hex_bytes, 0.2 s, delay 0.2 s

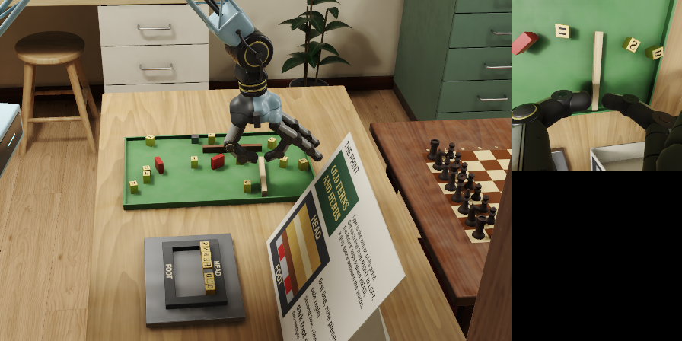R 43 962 1517, 13 99 0, 99 -13 5, 13, tips 0 -19 158, 30 124 157, 0 17 160, -30 124 157. Camera 1030, 2 55 84, 100 -3 0

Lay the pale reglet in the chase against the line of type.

803804805800800800E9B800800800800800800800800800800800800
